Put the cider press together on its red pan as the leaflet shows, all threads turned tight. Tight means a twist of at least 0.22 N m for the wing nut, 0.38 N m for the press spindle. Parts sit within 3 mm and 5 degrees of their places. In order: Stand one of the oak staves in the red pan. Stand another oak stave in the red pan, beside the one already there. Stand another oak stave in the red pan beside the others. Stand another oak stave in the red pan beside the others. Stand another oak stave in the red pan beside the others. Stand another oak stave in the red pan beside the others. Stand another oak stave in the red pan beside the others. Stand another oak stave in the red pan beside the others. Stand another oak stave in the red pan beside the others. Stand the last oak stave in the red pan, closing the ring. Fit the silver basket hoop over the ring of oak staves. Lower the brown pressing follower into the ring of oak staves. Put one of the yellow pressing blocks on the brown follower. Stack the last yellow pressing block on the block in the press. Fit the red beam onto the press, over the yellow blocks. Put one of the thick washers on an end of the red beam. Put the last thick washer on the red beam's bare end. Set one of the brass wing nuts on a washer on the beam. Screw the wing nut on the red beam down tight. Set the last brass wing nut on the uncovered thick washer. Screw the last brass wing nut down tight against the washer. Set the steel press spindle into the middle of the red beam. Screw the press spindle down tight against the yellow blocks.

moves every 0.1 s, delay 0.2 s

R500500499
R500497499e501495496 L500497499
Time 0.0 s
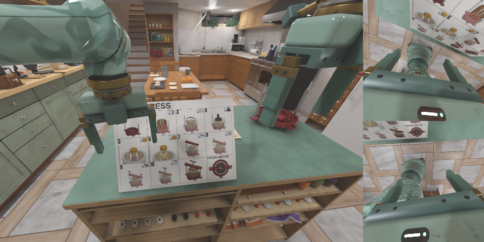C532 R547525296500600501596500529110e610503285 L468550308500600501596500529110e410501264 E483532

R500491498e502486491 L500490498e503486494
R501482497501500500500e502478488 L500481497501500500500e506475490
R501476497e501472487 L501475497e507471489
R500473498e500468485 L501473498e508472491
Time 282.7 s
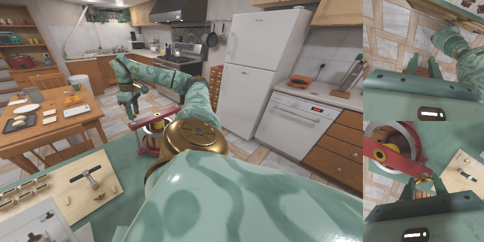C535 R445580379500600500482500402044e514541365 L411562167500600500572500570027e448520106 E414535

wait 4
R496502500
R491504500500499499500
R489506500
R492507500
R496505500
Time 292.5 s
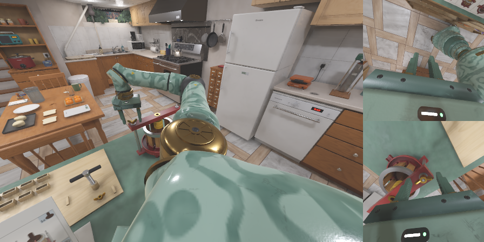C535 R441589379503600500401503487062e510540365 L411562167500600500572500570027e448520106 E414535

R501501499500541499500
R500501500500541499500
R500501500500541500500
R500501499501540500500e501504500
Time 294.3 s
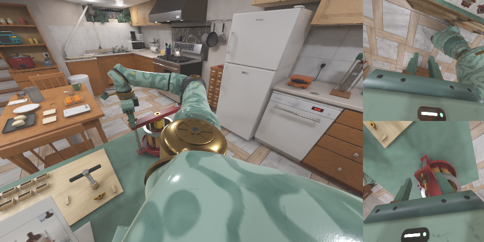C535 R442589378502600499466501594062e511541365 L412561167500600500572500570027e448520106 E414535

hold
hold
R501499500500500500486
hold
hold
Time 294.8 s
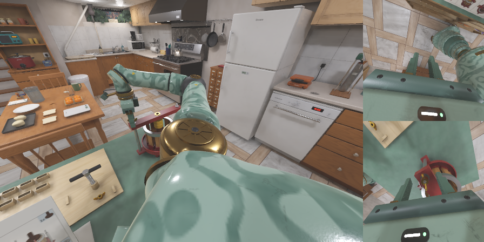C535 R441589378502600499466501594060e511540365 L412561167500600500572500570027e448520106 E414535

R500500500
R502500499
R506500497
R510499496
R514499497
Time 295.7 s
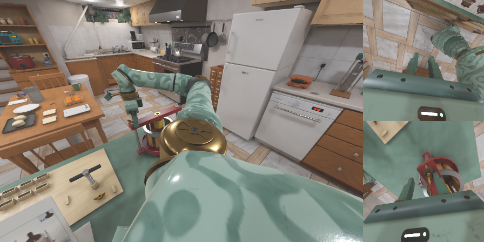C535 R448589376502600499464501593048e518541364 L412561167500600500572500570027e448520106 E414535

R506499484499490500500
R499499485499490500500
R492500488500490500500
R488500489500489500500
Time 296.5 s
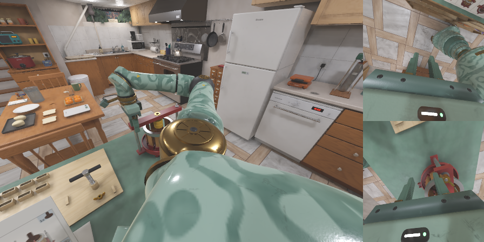C535 R446589367502600499438502578048e516540364 L412561167500600500572500570027e448520106 E414535

R491500515500490501500
R496500518500490501500
R501500518501490501500
R507500518501490500500
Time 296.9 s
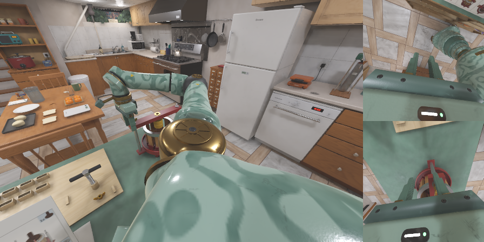C535 R442589371502600499427502568048e512540365 L412561167500600500572500570027e448520106 E414535

R512500518500490500500
R515500518500490500500
R517500513500490501500
R518499505500490501500e516503498
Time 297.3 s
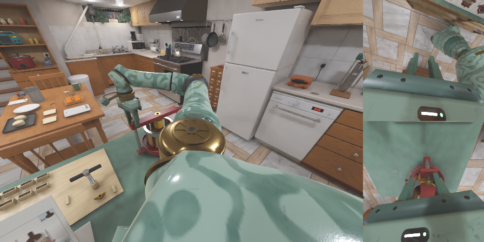C535 R445589378502600499418502557048e515540365 L412561167500600500572500570027e449520107 E414535

R518499497500490500500
R516500493501490500500
R513500489500490500500
R506500486500490500500
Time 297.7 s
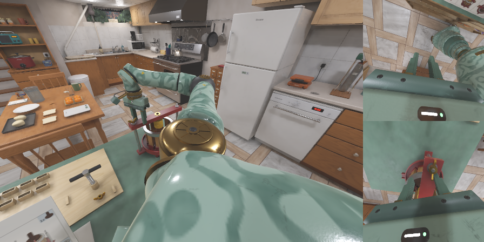C535 R452589380502600500410502544049e522540363 L412561167500600500572500570027e449520106 E414535

R500499484500490499500
R496500483500490499500
R493500485499489500500
R489499489499489500500
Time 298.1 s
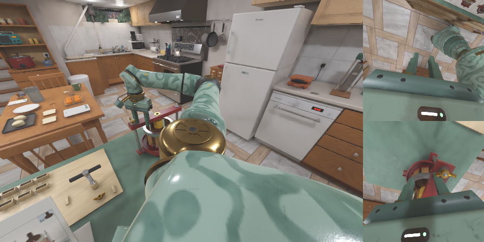C535 R453589374502600501405502530048e523540363 L412561167500600500572500570027e448520106 E414535

R486499495500490500500
R483500501500490500500
R484501507500490501500
R487500512500489501500
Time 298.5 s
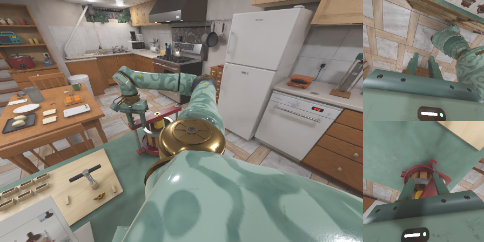C535 R448589371502600500401502516048e518540364 L412561167500600500572501570027e448520106 E414535

R492500517500490501500
R497500521500490500500
R499500518500492500500
R500500510
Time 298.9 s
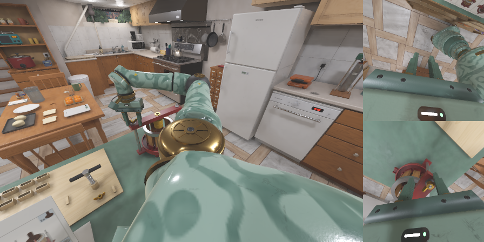C535 R444589378502600500400502499048e514539365 L412561167500600500572500570027e448520107 E414535

hold
hold
R503499508500496500500
R505499515500491501500
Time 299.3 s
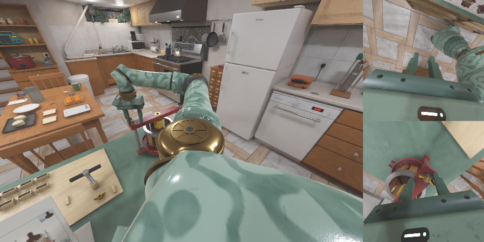C535 R444589380502600500400502495048e513539365 L412561167500600500572500570027e448520106 E414535

R510499515500489501500
R515500510501490500500
R517500504501490500500
R517500500500490500500
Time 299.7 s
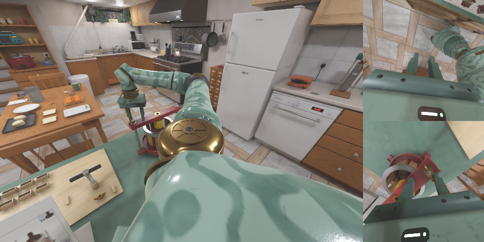C535 R447589385502600500401502483049e516539364 L412561167500600500572500570027e449520106 E414535

R514500493500490500500e512502498
R510500487500490499500
R507500484500490500500
R505500483499489500500
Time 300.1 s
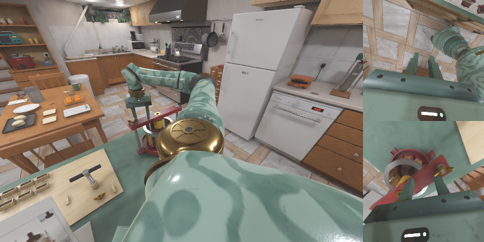C535 R452589384501600501405502469048e521539363 L412561167500600500572500570027e448520106 E414535

R499500485499489500500
R492500488500490500500
R486500491500490500500
R484500494500490500500
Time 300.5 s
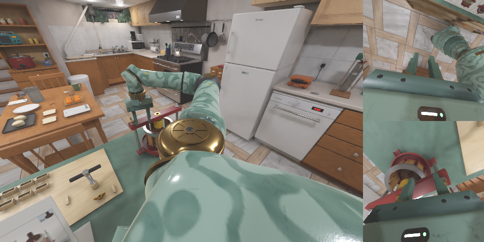C535 R453589378501600501411502455048e522539363 L412561167500600500572500570027e448520106 E414535

R483499500500489500500
R483499508500489500500
R484500514500490500500
R486500516500490501500
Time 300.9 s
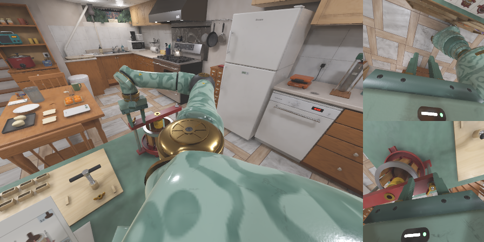C535 R446589377502600501419502442048e515539364 L412561167500600500572500570027e448520106 E414535

R489500518500490501500
R493500519500490501500
R500500518501490500500
R507499516501490500500
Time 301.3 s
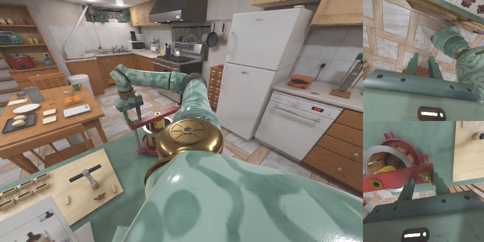C535 R441590384502600501428502430048e510539365 L412561167500600500572500570027e448520106 E414535

R512499512500490501500
R515500508500490501500
R516500501501490500500
R516500494500490500500
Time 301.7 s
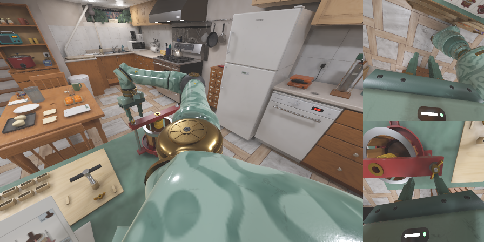C535 R444590390501600501439501420049e512538365 L412561167500600500572500570027e449520106 E414535

R515499490500490500500
R513499488500490500500
R506500486500490500500e510501498
R499500485500489500500e502503500
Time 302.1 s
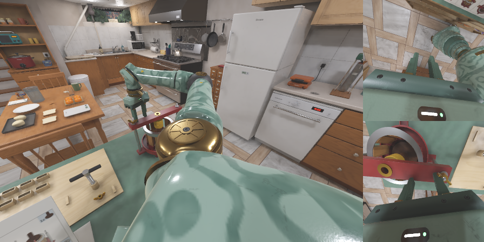C535 R450590387501600502451502413048e519537364 L412561167500600500572500570027e448520106 E414535

R493500485500489500500
R489500485499490500500
R485500490499490500500
R481500497500490500500
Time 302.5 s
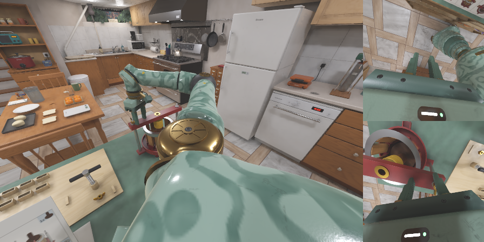C535 R449590382500600502465502406048e518538364 L412561167500600500572501570027e448520106 E414535

R479500503500490500500
R479500505500490500500
R483499509
R489499511
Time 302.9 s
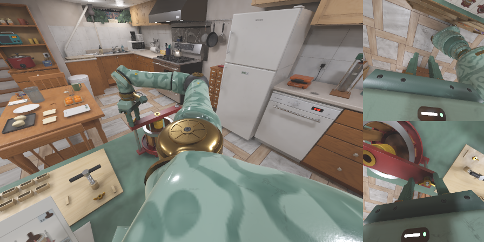C535 R440590381501600501481501402048e510539365 L412561167500600500572501570027e448520106 E414535

R497500503
R504500491
R511500485
R514499486
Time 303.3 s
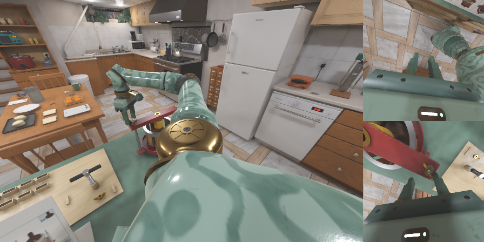C535 R438590382501600501483502402048e508539365 L412561167500600500572500570027e448520106 E414535

R510499492
R504500497
hold
hold
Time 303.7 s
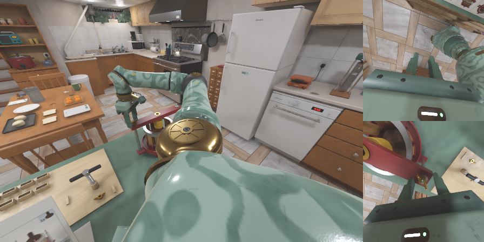C535 R441590378500600502483502402048e512539365 L412561167500600500572500570027e448520106 E414535

hold
R500499500500499500460
R500499500500499500460
R500499500500500500470
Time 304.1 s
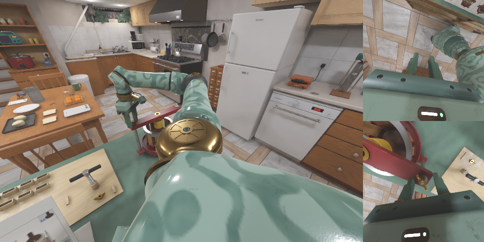C535 R441590378501600502483502402046e512539365 L412561167500600500572500570027e448520106 E414535

hold
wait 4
R500499498500500500513
hold
hold
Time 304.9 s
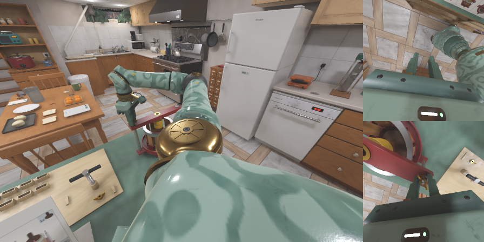C535 R441590379501600502483502401021e512538365 L412561167500600500572501570027e448520106 E414535

hold
R500498500
R500494500
R500493500500500500466
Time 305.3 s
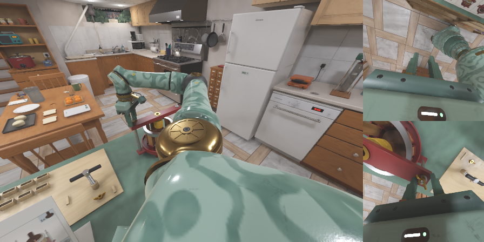C535 R441590378501600502483502401034e512538365 L412561167500600500572500570027e448520106 E414535

hold
hold
hold
hold
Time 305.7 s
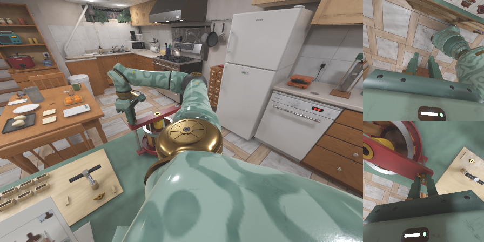C535 R441588379501600502483502402016e512538365 L412561167500600500572501570027e448520106 E414535

hold
R500499497499510500500
R500499497499520500500
R500499497500526500500
R500499497500526500500
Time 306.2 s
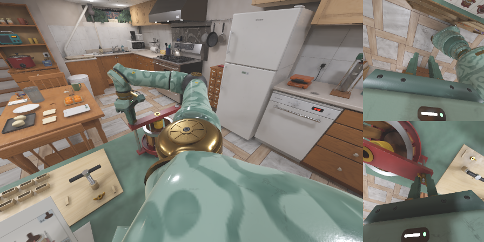C535 R441588379501600502469502405016e512538365 L412561167500600500572501570027e448520106 E414535

R500499497499526500500
R500499497499526500500
R500499497499527500500
R500499497499527500500
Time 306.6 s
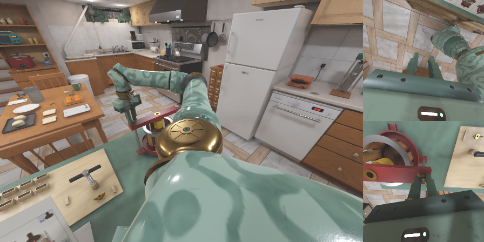C535 R441588379501600502433502426016e512538365 L412561167500600500572501570027e448520106 E414535

R500499497500527500500e499503501
R500499497500526500500
R500499497499526500500
R500499497499526500500
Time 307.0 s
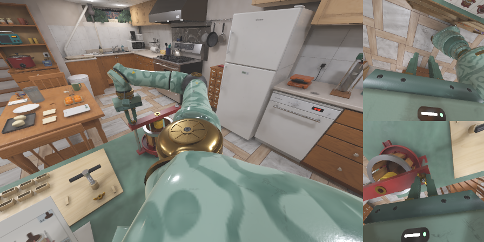C535 R441588379501600502412502452016e512539365 L412561167500600500572500570027e448520106 E414535

R500499497499527499500
R500499497499527499500
R500499497499526500500
R500499497499526500500
